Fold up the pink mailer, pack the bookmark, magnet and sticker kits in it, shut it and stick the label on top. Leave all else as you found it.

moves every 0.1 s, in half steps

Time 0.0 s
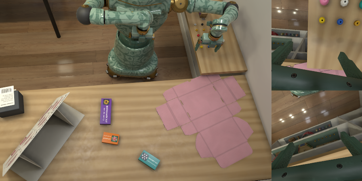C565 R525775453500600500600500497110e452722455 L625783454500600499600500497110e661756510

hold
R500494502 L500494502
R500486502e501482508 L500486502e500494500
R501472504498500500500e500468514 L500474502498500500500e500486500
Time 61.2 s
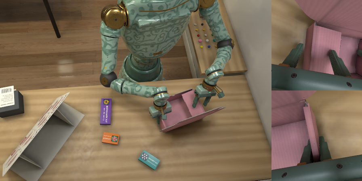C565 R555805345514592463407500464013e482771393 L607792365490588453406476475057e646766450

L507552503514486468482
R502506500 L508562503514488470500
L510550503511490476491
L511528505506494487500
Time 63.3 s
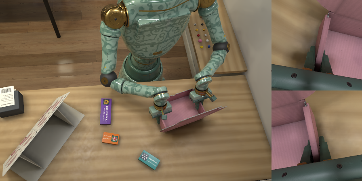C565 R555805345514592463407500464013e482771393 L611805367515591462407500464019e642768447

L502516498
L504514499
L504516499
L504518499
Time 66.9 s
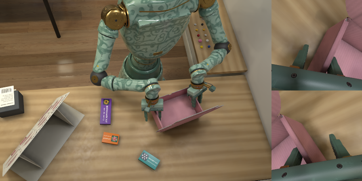C565 R543797345515585449402519504060e469770394 L607798369520586452421485440040e643767447

R491532493 L503532495
R493528495 L502526500496500499500
R493516497498504500500 L504514501
R496506499 L504504501500500500505
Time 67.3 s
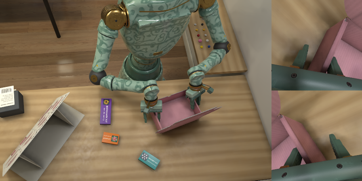C565 R543802344515584448402520504060e467771396 L606803369520585451421484441040e643769449

R502504502 L498500498
R508502503 L491498495498498500509
R515504506 L485498494
R517504508 L487500494500500500500
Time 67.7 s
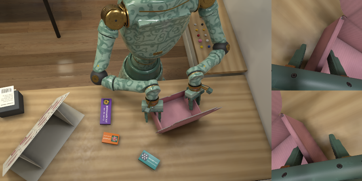C565 R545802345514584448402519504058e469771396 L605802368520585451421484440050e642769448

R515504506 L492502497
L496502499
hold
hold
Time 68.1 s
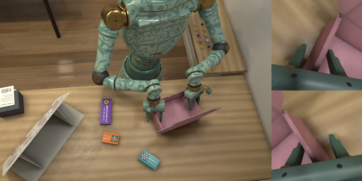C565 R546802346514584448402519505058e471772396 L604802367519585451421484441050e641769447

hold
hold
R504502497503484508493 L499502496505508495495
R509502495506468517486 L499502494513520494491
R511502492507462519500 L499504492515524494500
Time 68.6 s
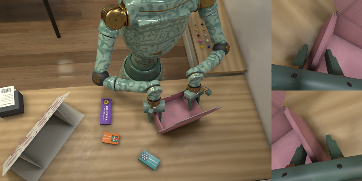C565 R547803345514586451401513494044e471770394 L604802367518587454417488446041e641767445

R511502494509462519492 L501502494515524494495
R511502494509464519500 L499500494515524492500
R509502495508466517488 L499500494515524492488
R503502495506478511500 L502500498510514497500
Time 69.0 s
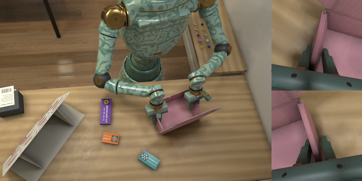C565 R549803344514591460405501468024e474766389 L604803365515591461408499460025e641764441

R495500497503492504488 L507500503504506499490
R492500501 L507500505500500500490
R494500499500500500488 L505500503500500500492e499506506
R494500499 L505500503500500500492
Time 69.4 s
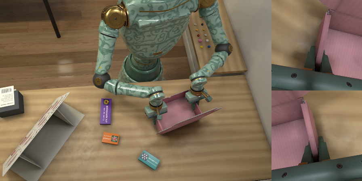C565 R549803344514591462407500464009e473765388 L605803366515591462407500462009e642764442

L502500502500500500495
L502500502500500500495
hold
R495502497
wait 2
R495506497 L502506502
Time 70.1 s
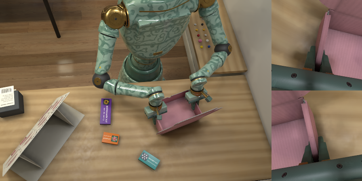C565 R549804344515591462407500463009e473765388 L605803366515591462407500463009e641764442

R495510497 L502510502
R495516497 L502516502
R493520497 L502520502
R493524497 L502524502
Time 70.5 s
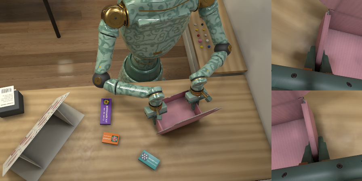C565 R549804344515591462407500463009e473765388 L605803366515591462407500462009e641764442

R493528497498504502510 L502528502500500500510
R495530497498504502504 L502530502500500500504
R495526497
R497516496 L506514499
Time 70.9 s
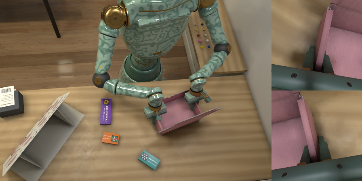C565 R548806344514592463407500464013e473766389 L604806366514592463407499463014e641765442

R499520496 L506516499
R499522494 L506518499
R499522494 L506520497
R499522494 L506520497
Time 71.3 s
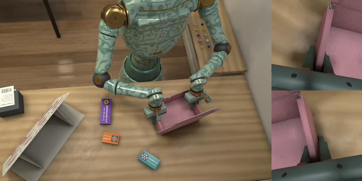C565 R548806344514592464407500464013e473766388 L604806366513592463407499463014e641765442

hold
hold
hold
R499508492492502499522 L508506497495498497521
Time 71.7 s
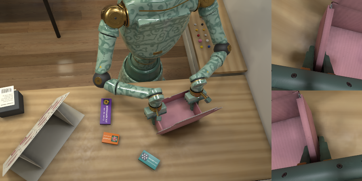C565 R548806344513593465407500464014e474766388 L604806366513592464407498463014e641765442

R499496492492502499537 L508494497495498497537
R501490492 L507488495
R501490496 L504488497495500497500
hold
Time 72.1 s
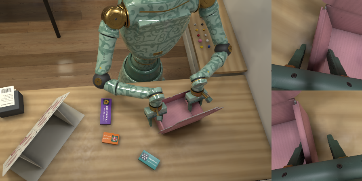C565 R548805343513592462406499465050e473765388 L605804366515592463407499462051e642765442

R500496502498500500500 L500496500
L500498500
R500500500
hold
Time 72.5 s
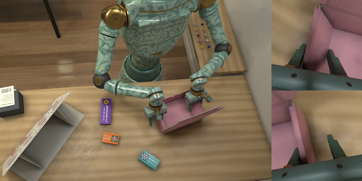C565 R548804343513591462406499465050e473765388 L605804366515591462407499462051e642765442

L500498502500500500489
L500496502
L500492500
hold
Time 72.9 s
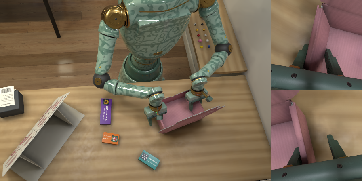C565 R548805343513591462406499465050e473765388 L605803366515591462407499462040e642764442

hold
L500500502500500500486
hold
hold
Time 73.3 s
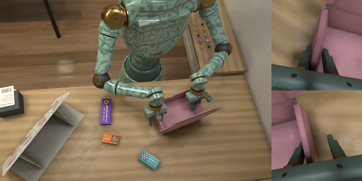C565 R548805343513591462406499465050e473765388 L605803366515591462407499462027e642764442

L500498500500500500490
L500498500500500500490
L500500500500500500494
hold
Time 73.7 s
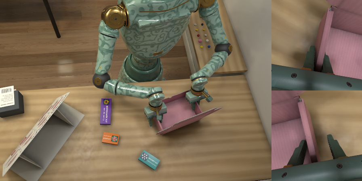C565 R548805343513591462406499465050e473765388 L605803366515591462407499462012e642764442

L498500502
L498498502500500500494
L500498502500500500494
L498496500498500502495
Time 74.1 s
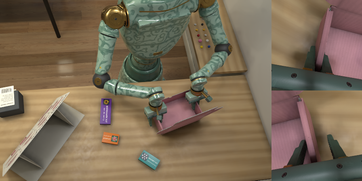C565 R548805343513591462406499465050e473765388 L605803366516591462407501462009e642764442

L498498500498500502500
L498500500
hold
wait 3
L500500502498500502507
